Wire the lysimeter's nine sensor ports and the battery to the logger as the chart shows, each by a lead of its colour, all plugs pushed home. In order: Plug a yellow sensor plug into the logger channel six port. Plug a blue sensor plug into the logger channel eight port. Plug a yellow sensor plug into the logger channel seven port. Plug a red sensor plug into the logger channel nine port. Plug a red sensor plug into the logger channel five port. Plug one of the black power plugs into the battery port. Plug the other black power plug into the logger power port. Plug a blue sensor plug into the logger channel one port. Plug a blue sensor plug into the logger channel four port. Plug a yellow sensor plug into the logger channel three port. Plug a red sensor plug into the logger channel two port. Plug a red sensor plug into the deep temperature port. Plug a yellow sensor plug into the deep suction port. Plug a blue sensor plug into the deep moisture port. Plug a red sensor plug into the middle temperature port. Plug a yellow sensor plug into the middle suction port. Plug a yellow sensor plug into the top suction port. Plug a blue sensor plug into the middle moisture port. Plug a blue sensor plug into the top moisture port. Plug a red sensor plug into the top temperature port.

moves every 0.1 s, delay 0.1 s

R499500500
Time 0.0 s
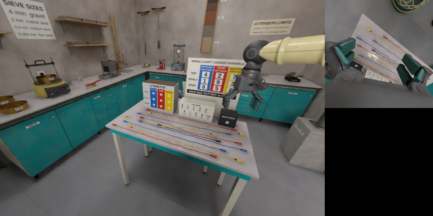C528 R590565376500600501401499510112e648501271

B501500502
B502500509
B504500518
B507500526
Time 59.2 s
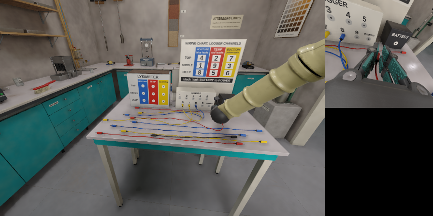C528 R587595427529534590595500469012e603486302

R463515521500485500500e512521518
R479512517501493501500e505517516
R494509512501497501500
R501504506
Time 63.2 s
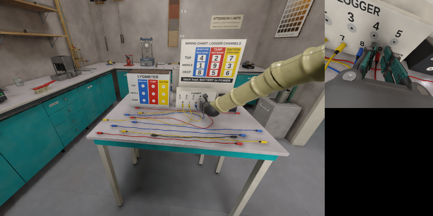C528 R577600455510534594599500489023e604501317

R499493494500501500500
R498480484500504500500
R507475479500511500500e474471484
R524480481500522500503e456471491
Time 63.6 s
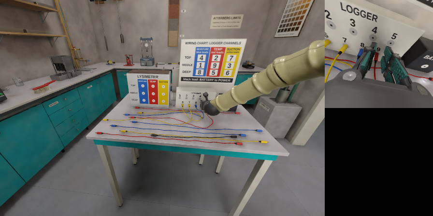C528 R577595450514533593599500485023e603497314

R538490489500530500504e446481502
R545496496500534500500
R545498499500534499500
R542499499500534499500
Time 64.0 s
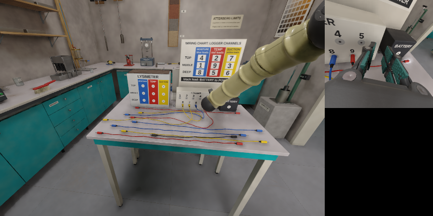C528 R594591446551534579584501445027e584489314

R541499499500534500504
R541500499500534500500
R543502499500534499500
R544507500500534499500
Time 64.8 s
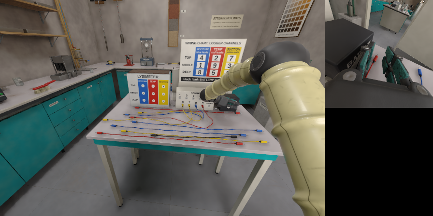C528 R630597446593535510511500401031e577513335

R508507499
R503502499500500500500
hold
hold
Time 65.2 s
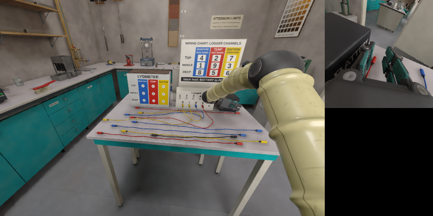C528 R633600446594534507508500400031e579518338

R499500500
hold
hold
R501510500
R501520499e497510506
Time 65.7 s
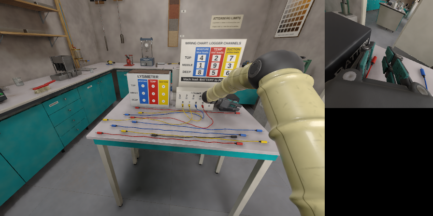C528 R633600446594534507508500400031e579518338

R501523499
R500518499
R500508493
R499502488
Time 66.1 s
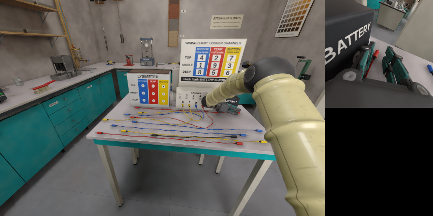C528 R633609445594534507508500400031e578522340

R498499485
R499497487
R502488495500500500500
R505479503500499500500
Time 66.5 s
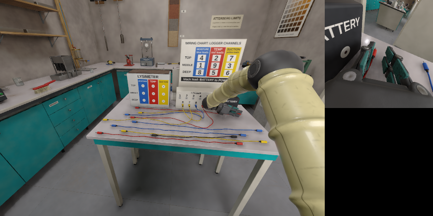C528 R633608440594534508508500400031e579518338

R508478509500498500500
R509486511500497500500
R507494508
R503497503500499500500
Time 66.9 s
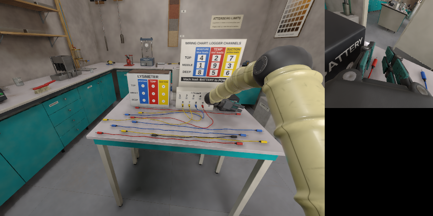C528 R636601443593534511511500401031e581516336

hold
hold
hold
R501510499500500500494
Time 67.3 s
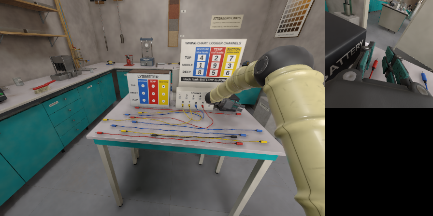C528 R637600444593534511512500401031e581516336

R501519498500499500500
R501521499
R501516500
R500510500
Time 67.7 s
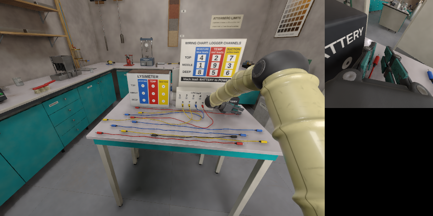C528 R637607443593534512513500401025e581518337

R499506500
hold
hold
R500501500500500500475
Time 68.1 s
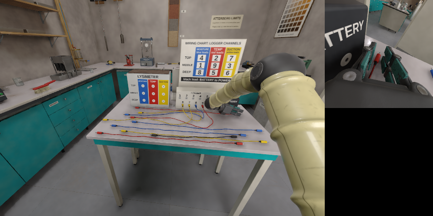C528 R637609444593534512512500401025e582520339

hold
hold
hold
hold
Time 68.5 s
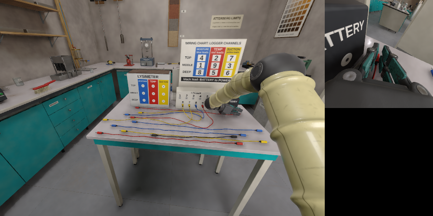C528 R638609444593534512513500401012e582520339

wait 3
R497486493499498500500
R492472486499495500500e497466481
R482469475500487500500e495449468
R472478467500478501500e495442458
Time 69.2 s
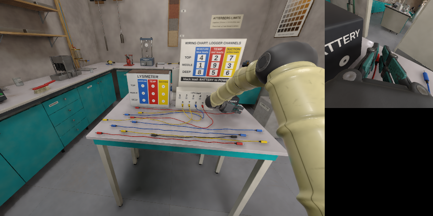C528 R635602440592534518519500402012e581514335

R467485465500473501500e497443452
R464484467500470501500e503449451
R461483476499468500500
R458481487499467500500
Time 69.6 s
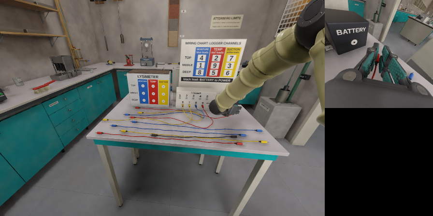C528 R620595426577533554558500418012e580489315

R456480499499467501500
R454478508500467501500
R451480514500467501500e543495473
R447484519500467501500e545504482
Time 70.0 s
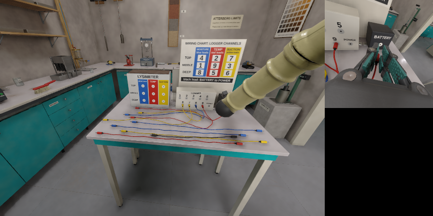C528 R600586426543534584589500454012e590479299

R452494521500474500500e536513497
R461506521501483500500e522518511
R476511519501490500500e512517516
R491509515e507512513
